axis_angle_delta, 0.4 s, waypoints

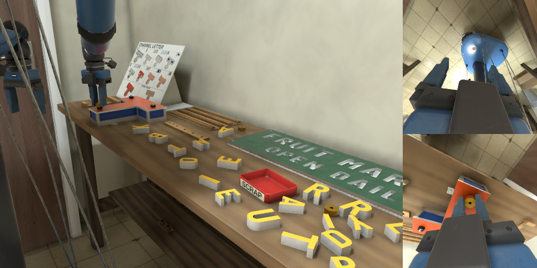R 498 186 73, 0 0 -100, -9 100 0, 26. L 230 232 106, 0 -1 -100, 10 -99 1, 92. Base. Camera -476 -667 360, 87 39 -32, 41 -91 -1

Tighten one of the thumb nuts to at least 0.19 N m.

right position: 0.0 0.0 0.0; rotation: 0.00 0.00 -1.00 38.2; gripper: 1.8
left position: 0.0 0.0 0.0
base: 0.0 0.0 0.0
